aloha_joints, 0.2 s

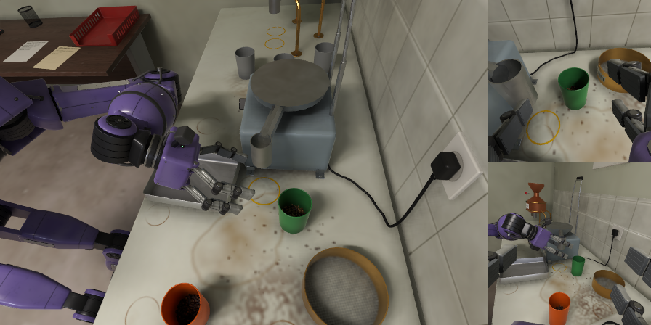R joints 47 60 48 114 -58 77 -18, 518 -273 366, 43 90 -7, 89 -43 -11, 128. L joints 90 60 -37 131 -154 100 78, 677 115 186, 86 6 -51, 14 -98 11, 106. Torso joints 255. Camera 760 -176 628, -15 59 -79, 99 13 -9
[1.569, 1.050, -0.649, 2.283, -2.690, 1.752, 1.363, 0.83, 0.822, 1.048, 0.829, 1.991, -1.005, 1.350, -0.322, 1.00, 0.255]

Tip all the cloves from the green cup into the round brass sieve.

[1.721, 0.961, -0.902, 2.124, -2.728, 1.837, 1.496, 0.83, 0.821, 1.046, 0.829, 1.991, -1.005, 1.350, -0.324, 1.00, 0.255]
